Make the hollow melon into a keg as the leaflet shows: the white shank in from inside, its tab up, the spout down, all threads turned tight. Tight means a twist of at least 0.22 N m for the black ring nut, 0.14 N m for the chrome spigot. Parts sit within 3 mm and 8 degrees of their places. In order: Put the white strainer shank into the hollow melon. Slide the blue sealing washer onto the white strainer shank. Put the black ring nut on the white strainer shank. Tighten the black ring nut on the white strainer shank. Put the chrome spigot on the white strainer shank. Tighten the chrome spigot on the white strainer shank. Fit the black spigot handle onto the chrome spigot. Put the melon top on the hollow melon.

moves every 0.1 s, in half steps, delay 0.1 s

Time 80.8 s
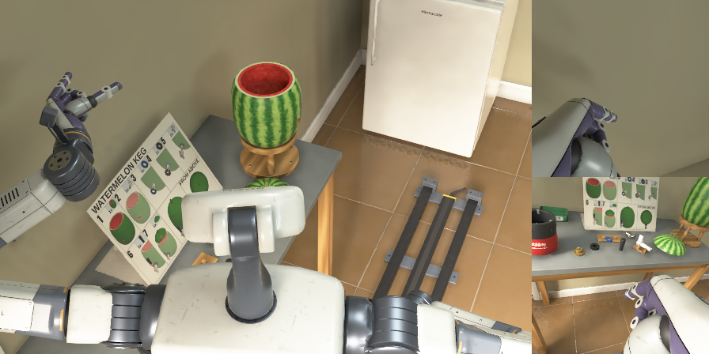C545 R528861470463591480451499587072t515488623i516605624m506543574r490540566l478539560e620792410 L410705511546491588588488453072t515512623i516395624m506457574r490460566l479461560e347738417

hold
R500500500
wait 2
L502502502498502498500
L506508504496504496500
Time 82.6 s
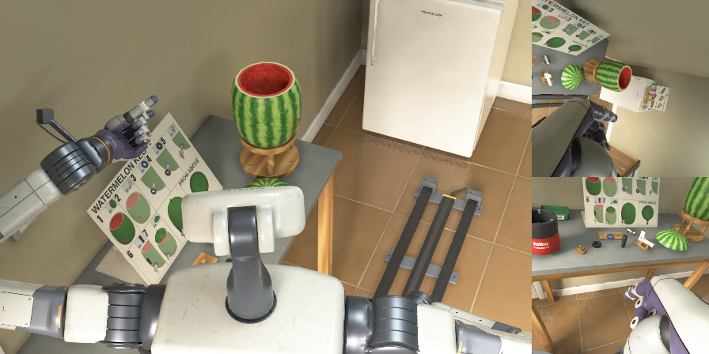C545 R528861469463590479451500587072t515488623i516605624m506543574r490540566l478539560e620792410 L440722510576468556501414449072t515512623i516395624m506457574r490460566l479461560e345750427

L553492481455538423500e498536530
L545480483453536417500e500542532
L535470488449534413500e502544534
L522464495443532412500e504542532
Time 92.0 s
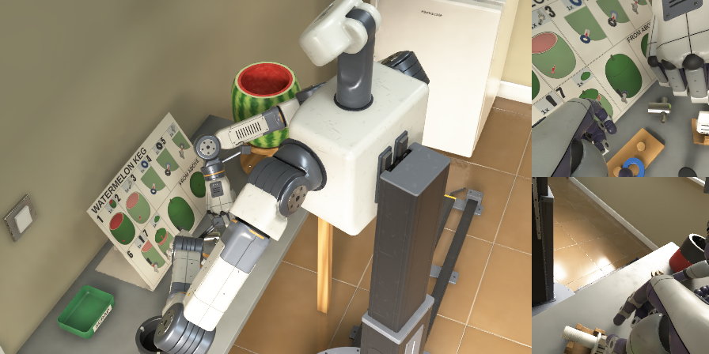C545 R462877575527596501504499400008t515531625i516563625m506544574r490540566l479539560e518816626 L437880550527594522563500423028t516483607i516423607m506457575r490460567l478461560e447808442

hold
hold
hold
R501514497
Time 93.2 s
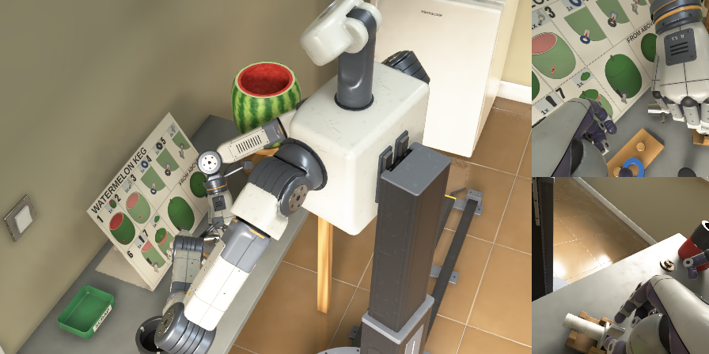C545 R462888575525597501504500400009t515529624i515564626m506544574r490540566l479539560e519819622 L437880550527594522563500423028t516483606i516423607m506457575r490460567l478461560e447808442

Rt500505500i501494500
hold
Rt500505500i501494500
Rt500505500i501494500
Rt500504500i500494500
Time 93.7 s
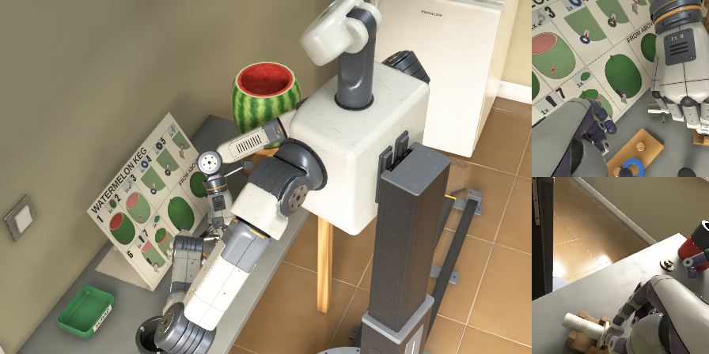C545 R462888575525597501504500400001t515534624i516558626m506544574r490540566l479539560e519819622 L437880550527594522563500423028t516483607i516423607m506457575r490460567l478461560e447808442

Rt499504500i500494500
Rt500501500i500497499
Rt501507498i502492497m500500499r500500499l500500499
R500500500t502515495i503487495m500500497r500500497l500500497
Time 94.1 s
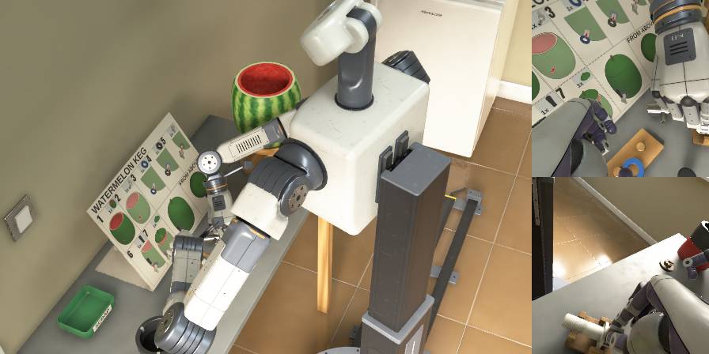C545 R462888575525597501504500400000t515535625i516553626m506544574r490540566l479539560e519819622 L437880550527594522563500423028t516483606i516423607m506457575r490460567l478461560e447808442

R500494500t502521492i502485493l501500497
R500482500i502487494m500500497r500500497e497490511
R500468500t503519493i502488494m500500497r500500497l501501497
R500458500m500500497
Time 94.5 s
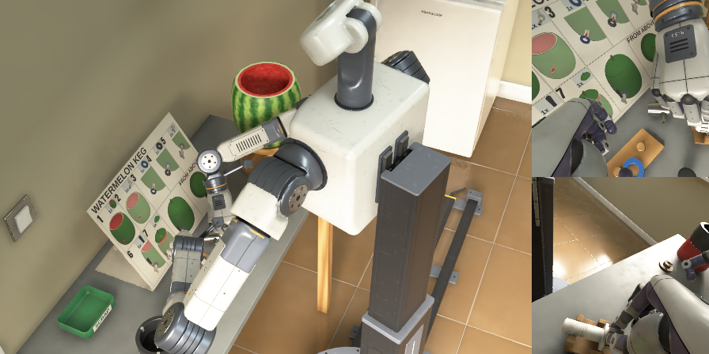C545 R462885575525597501504500400000t515538624i519552626m506544570r490540562l479539556e519817624 L437880550527594522563500423028t516483606i516423607m506457575r490460567l478461560e447808442

R500446500i500484493m500500497r500500497
R500440500m500500497r500500497l500500498
R500450500
R500464500m500500497r500501497l500500498
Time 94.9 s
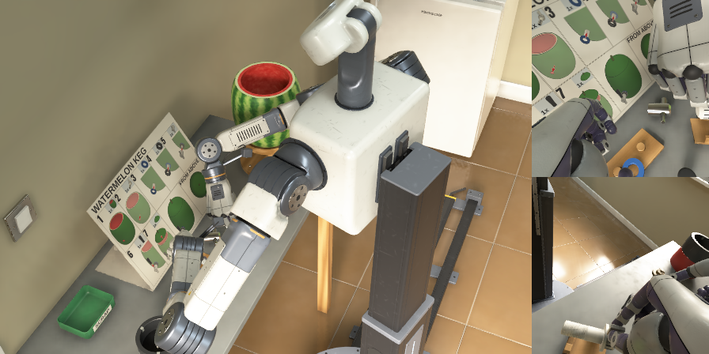C545 R462874575525597501504500400000t514538624i516553626m506544567r490540559l479540554e519814628 L437880550527594522563500423028t516483606i516423607m506457575r490460567l478461560e447808442

R499482498
Rm500500497l500501499
R500500500
Rm500501498r499501499l500501499
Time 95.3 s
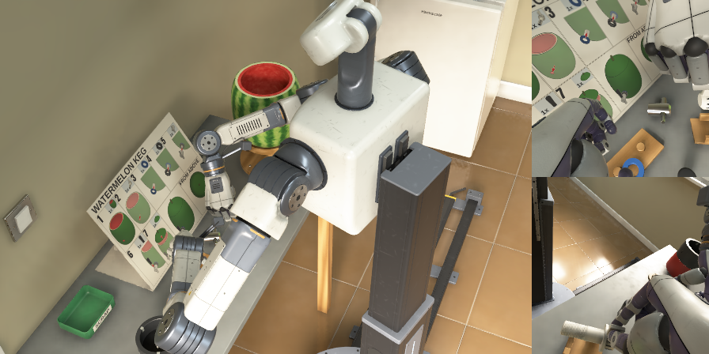C545 R462871575525597501504500400000t514538624i516553626m506544563r490541557l478541552e519814629 L437880550527594522563500423028t516483606i516423607m506457575r490460567l478461560e447808442

L500502500
L500518500
Rr500502499l500501499 L499538498
L499554498
L499562498498498501500
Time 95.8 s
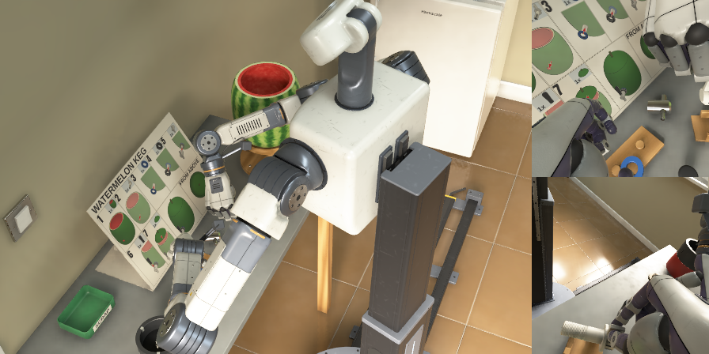C545 R462871575525597501504500400000t514538624i516553626m506545563r490542556l478542551e519814629 L437885550527594522563500423028t516483606i516423607m506457575r490460567l478461560e449811444

L499554498
L501538497
L499520498
hold
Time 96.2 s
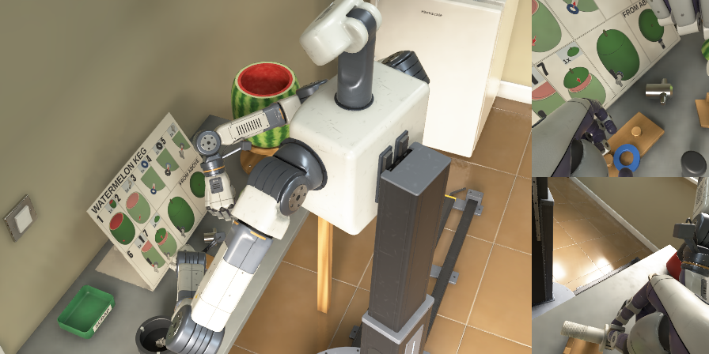C545 R462871575525597501504500400000t514538624i516553626m506545563r490543555l478542550e519814629 L437896550526594522564500423028t516483606i516423607m506457575r490460567l478461560e451815446

hold
hold
L500502500
L501506502
L501510502502502499500
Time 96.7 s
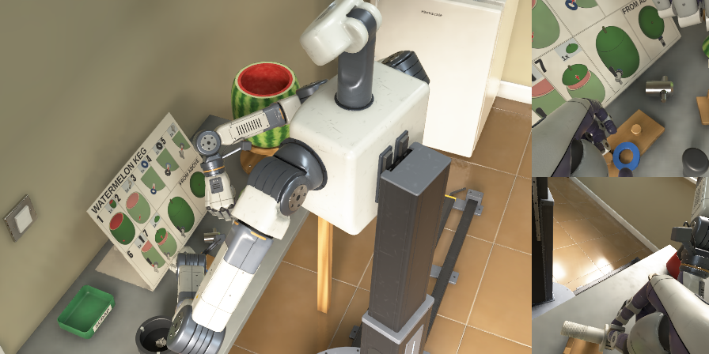C545 R462871575525597501504500400000t514538624i516553626m506545563r490543555l478542550e519814629 L437896550526594521564500423028t516483606i516423607m506457575r490460567l478461560e451816446

Rt505516494 L501510502
L498510501
L501510502
L501510502
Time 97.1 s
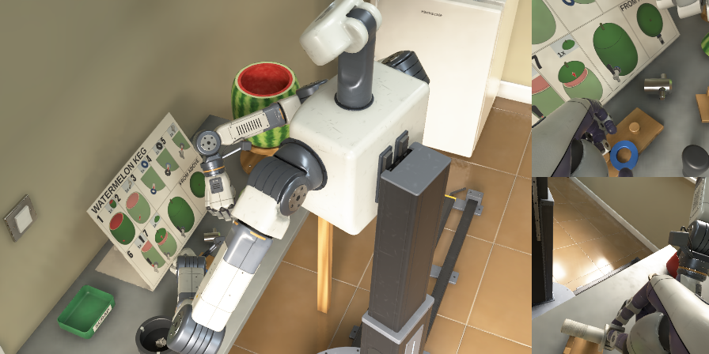C545 R462871575525597501504500400000t515538624i516553626m506545563r490543555l478542550e519814629 L437898550527594522563500423028t516483606i516423607m506457575r490460567l478461560e451817447

L500510500
L499510498
L500510500
L500510500
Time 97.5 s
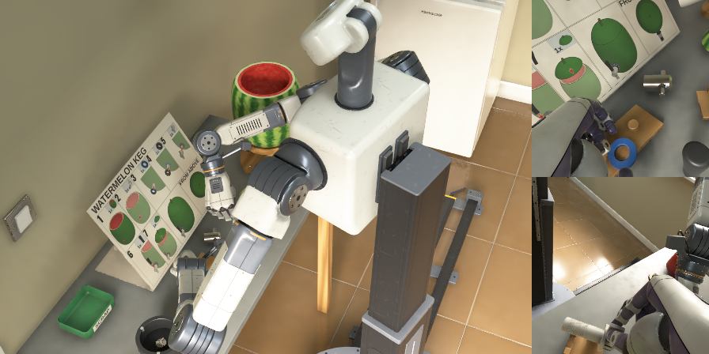C545 R462871575525597501504500400000t516538624i516553626m506545563r490543555l478542550e519814629 L437901550527594522563500423028t516483606i516423607m506457575r490460567l478461560e452818448

L500510500
L500508500
hold
hold
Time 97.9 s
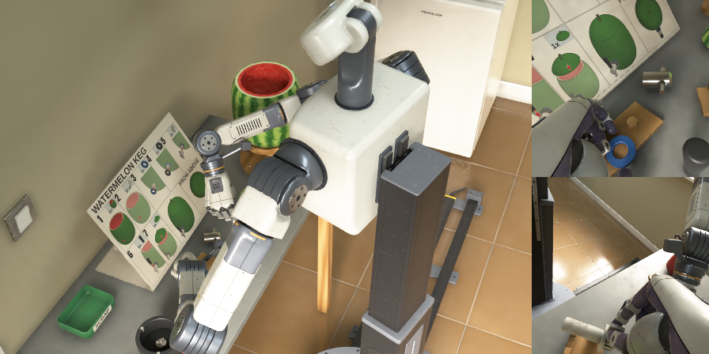C545 R462871575525597501504500400000t516538624i516553626m506545563r490543555l478542550e519814629 L437902550527594522563500423028t516483606i516423607m506457575r490460567l478461560e452818449

Lt501495500i501505500
hold
hold
Lt500498500i500505500
Li500505500
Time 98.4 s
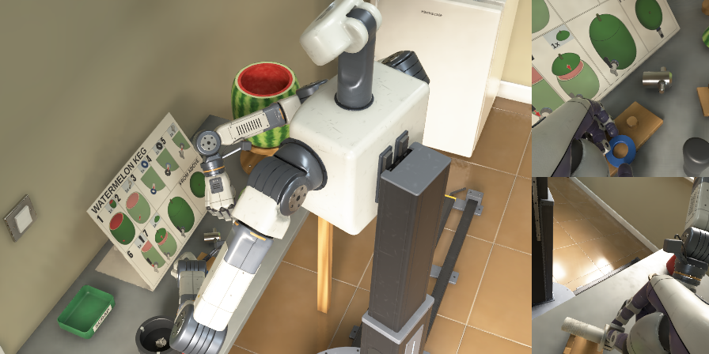C545 R462871575525597501504500400000t516538624i516553626m506545563r490543555l478542550e519814629 L437902550527594522563500423021t517478607i517428607m506457575r490460567l478461560e452818449

Lt500501500i499500500
Lt500500499i500501499m500500499r500500499l501500499
Lt500498499i500502499m500500497r500500497l501500497
hold
Lt500497499i500504499m500500497r500500497
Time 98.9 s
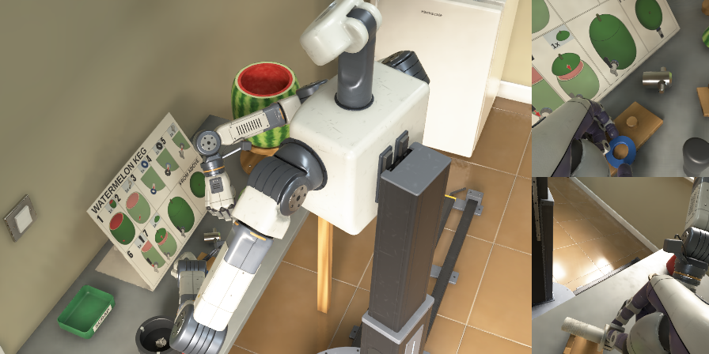C545 R462871575525597501504500400000t516538624i516553626m506545563r490543555l478542550e519814629 L437902550527594522563500423020t517478606i517430607m506457572r490460564l479461558e452818449

Lt500497499i501505499m500500497r500500497l501500498
Rt503515494i503483492 Lm500500497l501500498
L500500500m500500497r500500497l500500498
L500492500m500500497r500500497l500500498
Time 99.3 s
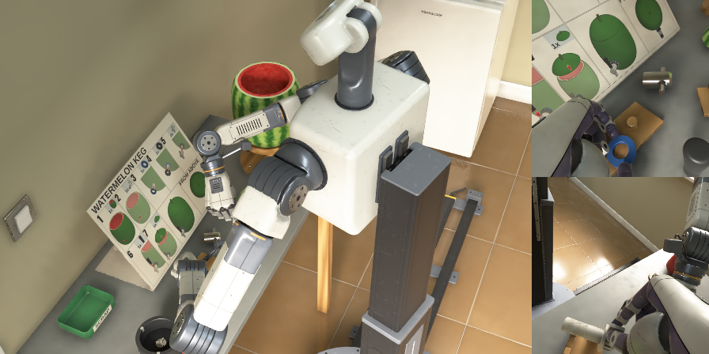C545 R462871575525597501504500400000t516538624i517553625m506545563r490543555l478542550e519814629 L437902550527594522563500423020t517478606i517430607m506457569r490460561l479461555e452818449

L500484500
L500470500m500500497r500499498l500499498
L503458501t499499499i500504499m500499498e486478488
L500446500i500503499m500499500r500498500l500499500
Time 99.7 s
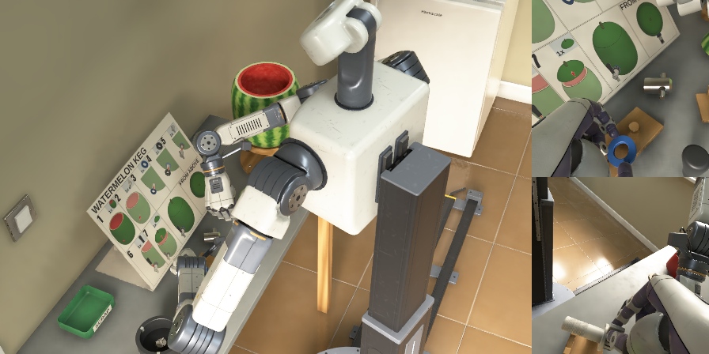C545 R462871575525597501504500400000t516538624i517553625m506545563r490543555l478542550e519814629 L437896550526594522563500423019t517478606i517430608m506456565r490459559l478460553e451815447

L498440501
L500448500m500500502r500499501l500500501
L500464500t500499500r500500501
L502482499
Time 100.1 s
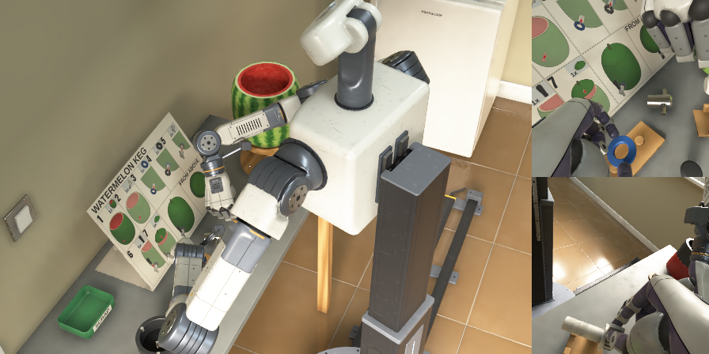C545 R462871575525597501504500400000t516538624i517553625m506545563r490543555l478542550e519814629 L437885550526594522563500423020t517478606i517430608m506456567r490458559l478460554e448810444

L500494500
hold
hold
R496474500505508501500 L500482500
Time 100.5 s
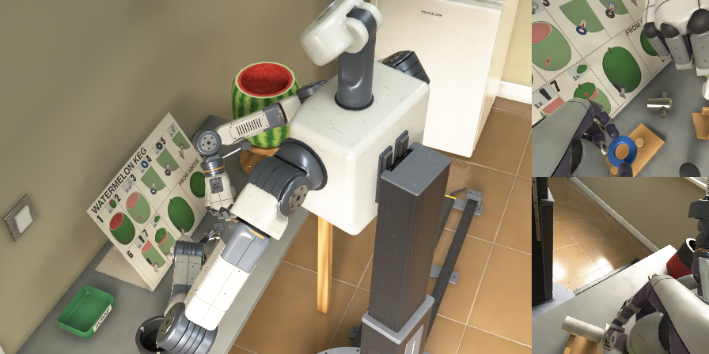C545 R462871575525597501504500400000t516538624i517553625m506545563r490543555l478542550e519814629 L437885550527594522563500423020t517478607i517430608m506456567r490458560l478460554e448810443

R489446502512520500500 L500460500
R485416509515532502500e503464540 L500438500
R481396516517542506500e506454550 L500426500
R481382523517546509500 L501422502
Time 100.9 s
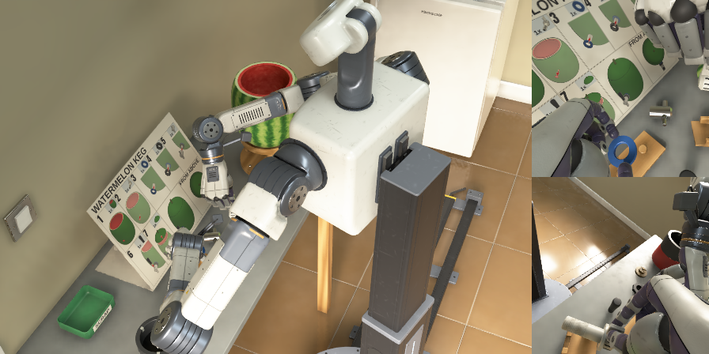C545 R459855577524597506482511402000t516538624i517553625m506545563r490543555l478542550e520807636 L437873550526594522564500423020t517478607i517430608m506456567r490458560l478460554e445804441

R482376529515550510500 L501426502
R485378537513550511500 L501444502
R486380543512550512500 L500462500
R488384549508548514500 L500482500
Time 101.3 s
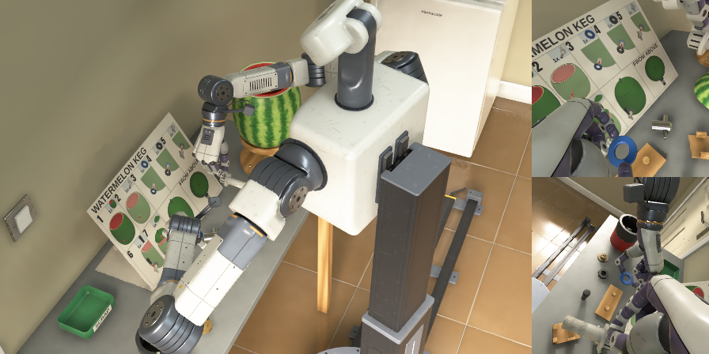C545 R455828584518598508447517417000t516538624i517553625m506545563r490543555l478542550e522796646 L437860550526594522563500423020t517478607i517430608m506456567r490458560l478460554e441797439

R488382554506548518500
R491386559502546520500
R494388564501544521500 L500500500
R497400562499540517500
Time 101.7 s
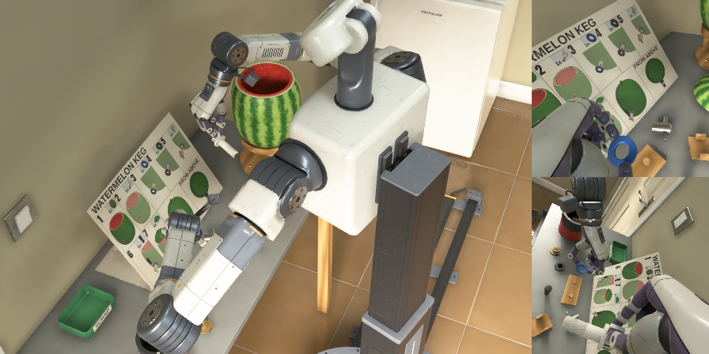C545 R452804597506600506420509440000t516538624i517553625m506545563r490543555l478542550e528785654 L437860550527594522563500423020t517478607i517430608m506456567r490458560l478460554e441797439

R498410559497534518500
R498432548498526515500t502516494i503484493e528468520
R498456532499516510500
R498478515499508503500
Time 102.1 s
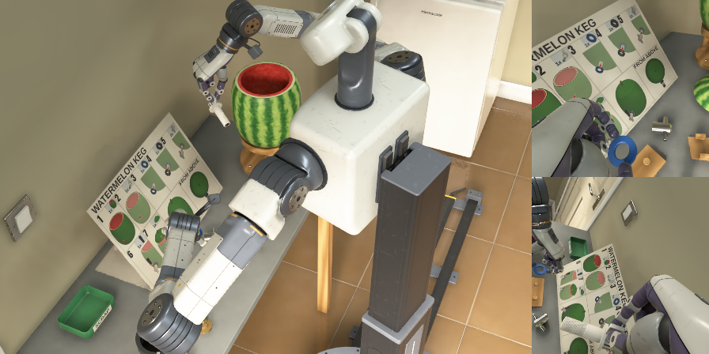C545 R452788607496600504409498458000t516538624i520553626m506545563r490543555l478542550e534778659 L437860550527594522563500423020t517478607i517430608m506456567r490458560l478460554e441797439

R499494505
R500500500500500500500
hold
hold
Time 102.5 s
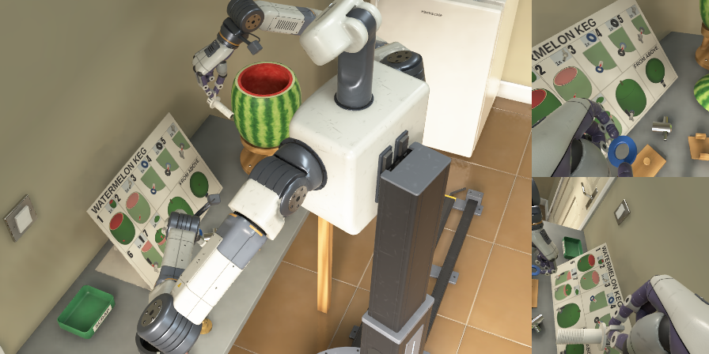C545 R452788608496600504409498459000t515538624i520553625m506545563r490543555l478542550e534778659 L437860550527594522563500423020t517478607i517430608m506456567r490458560l478460554e441797439

Rt504516495i499483493 B500496502
B502490506
R501500502 B505483511
Rt505515494i498482492 B506477516
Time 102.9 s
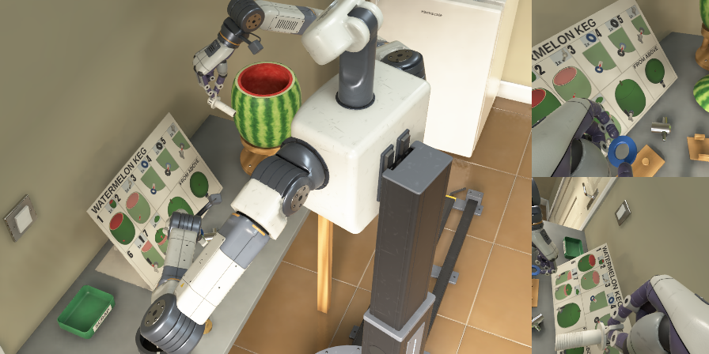C545 R452788609496600504410498456000t515539624i522552626m506545563r490543555l478542550e534778662 L439860552526594523565500424020t517478607i517430608m506456567r490458560l478460554e445797441

B507470520
B509463524
Rt506517493i503485493 B510456529
B509451532
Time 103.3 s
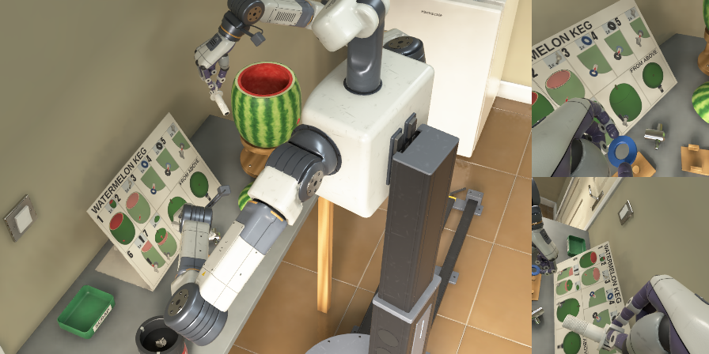C545 R453788617496600504413498451000t517537624i516553626m506545563r490543555l478542550e531778675 L444860558525594524570500428020t517478607i517430608m506456567r490458560l478460554e458797448

B509446535
Rt503516494 B509441537
B508437540
B506432543
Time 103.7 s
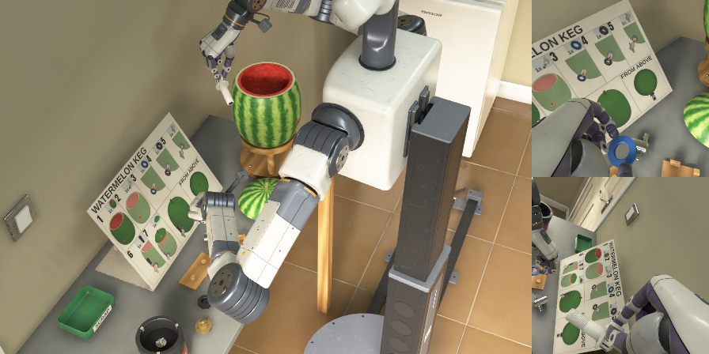C545 R457788628496600503419498441000t518538624i516554625m506545563r490543555l478542550e527778695 L454860569522594527577500437020t517478607i517430608m506456567r490458560l478460554e480797461

B504431543
B502428544
Rt501515494i503483493 B500427545
B498427546
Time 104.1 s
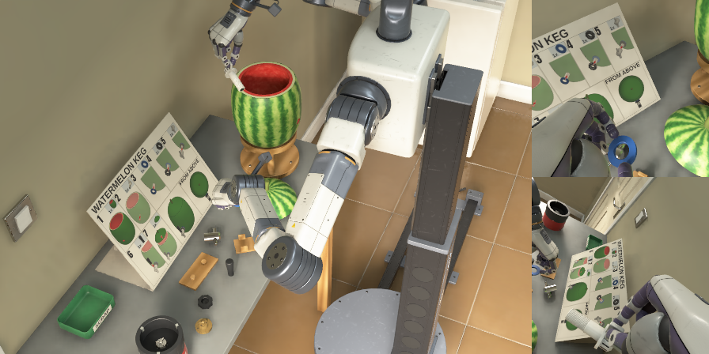C545 R463788642495600503428498431000t518538624i516554625m506545563r490543555l478542550e524778717 L468860583518594530585500448020t517478607i517430608m506456567r490458560l478460554e508797479

B495429544
B492431543
B490434542
B489437540
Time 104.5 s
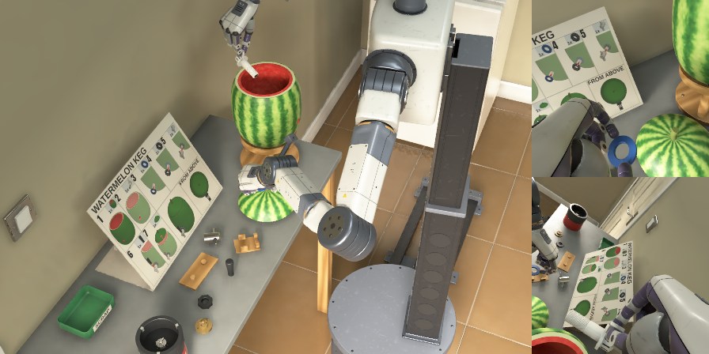C545 R470788654495600502437498422000t517538624i516554625m506545563r490543555l478542550e521778736 L483860596514594531591500459020t517478607i517430608m506456567r490458560l478460554e537797499

B488441538
B487446535
B487452531
B488458528
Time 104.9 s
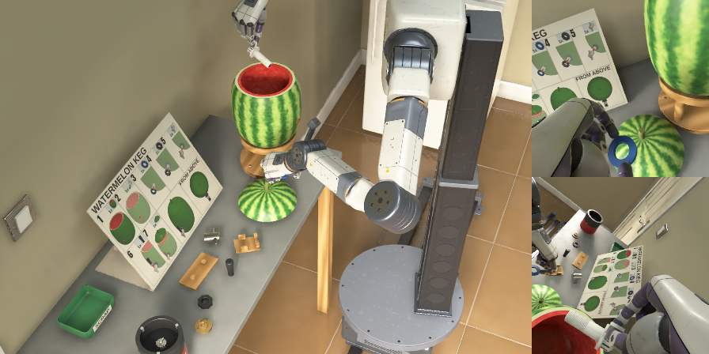C545 R479788665495600501447498415000t517538624i516554625m506545563r490543555l478542550e520778751 L498860609510594533595500470020t517478607i517430608m506456567r490458560l478460554e560797516

Rt500515494 B489465524
B490471520
B491476516
B494483512
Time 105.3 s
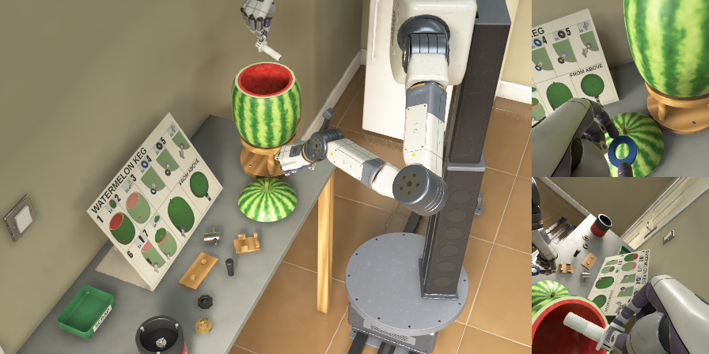C545 R483788669495600501451498413000t516538624i516553625m506545563r490543555l478542550e520778758 L505860614508594533597500475020t517478607i517430608m506456567r490458560l478460554e575797526

B497491507
hold
hold
hold
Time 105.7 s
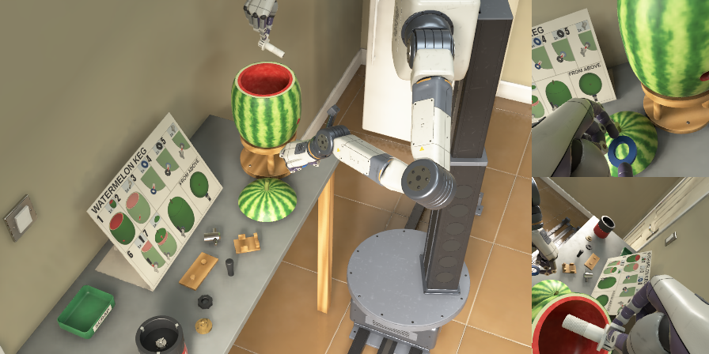C545 R484788669495600501452498412000t516538624i516553625m506545563r490543555l478542550e519778760 L507860615508594533597500476020t517478607i517430608m506456567r490458560l478460554e577797528

hold
hold
R500514500496502500500 L506498505495508508500
R497532494494506497500 L508500503492516515500
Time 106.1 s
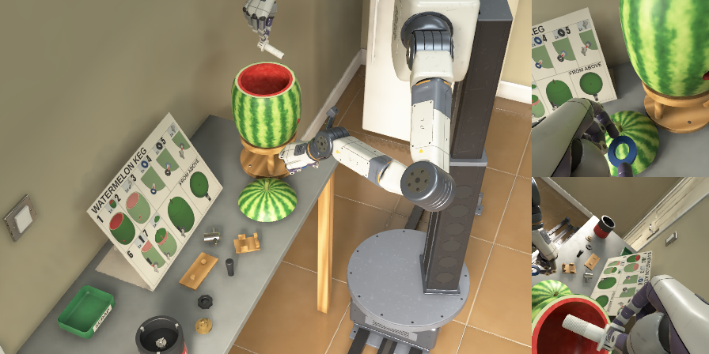C545 R484789669495600500452497412000t516538624i516553625m506545563r490543555l478542550e520779760 L507860615507594532597502474020t517478607i517430608m506456567r490458560l478460554e577797528

R495548487490508495500 L510500501489526523500
R496552485490510495500 L512500503485534531500
R497546490490510497500 L515498510482538536500
R499532494492506499500 L516496516482540538500
